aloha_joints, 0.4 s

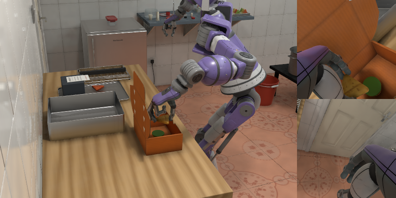R joints 26 146 -37 130 16 1 116, 384 -394 152, 0 0 -100, 100 0 0, 22, tips 15 28 124, 24 65 125, 6 65 125, -10 40 66. L joints 130 130 -91 83 100 -67 -33, 164 694 115, 0 -1 -100, -96 -30 0, 46, tips 15 -15 124, 24 -77 125, 7 -76 125, -10 -42 59. Torso joints 432. Base. Camera -112 1841 752, 25 -87 -43, -96 -28 0
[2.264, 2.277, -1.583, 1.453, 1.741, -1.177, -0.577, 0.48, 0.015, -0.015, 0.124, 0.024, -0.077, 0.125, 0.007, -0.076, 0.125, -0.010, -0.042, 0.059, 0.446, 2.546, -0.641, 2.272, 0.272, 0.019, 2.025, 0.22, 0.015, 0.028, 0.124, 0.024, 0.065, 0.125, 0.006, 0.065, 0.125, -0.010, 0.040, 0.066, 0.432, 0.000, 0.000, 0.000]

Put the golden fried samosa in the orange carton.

[2.272, 2.231, -1.580, 1.336, 1.764, -1.198, -0.671, 0.32, 0.017, -0.021, 0.124, 0.024, -0.073, 0.125, 0.006, -0.074, 0.125, -0.010, -0.042, 0.059, 0.445, 2.547, -0.640, 2.273, 0.273, 0.017, 2.026, 0.23, 0.015, 0.029, 0.124, 0.024, 0.065, 0.125, 0.006, 0.065, 0.125, -0.010, 0.040, 0.066, 0.432, 0.000, 0.000, 0.000]
